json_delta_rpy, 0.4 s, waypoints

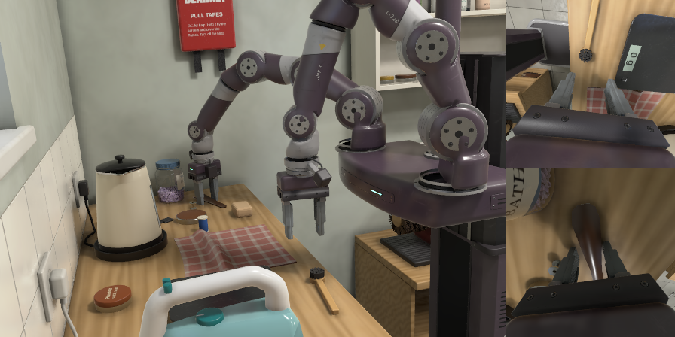R 433 -512 12, 0 0 -100, -90 -43 0, 44. L 319 82 105, 1 0 -100, 100 -9 1, 54. Base. Camera 624 969 478, -22 -94 -25, -97 24 -7

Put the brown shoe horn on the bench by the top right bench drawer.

{"right": {"position": {"x": -2.0, "y": -0.4, "z": -0.4}, "rotation": {"roll": 0.1, "pitch": 0.2, "yaw": -0.8}, "grip": 0.00}, "left": {"position": {"x": -0.6, "y": 0.2, "z": 0.5}, "rotation": {"roll": -0.3, "pitch": 0.2, "yaw": 0.2}}, "base": {"forward": 0.3, "left": -0.7, "turn_left": 0.0}}
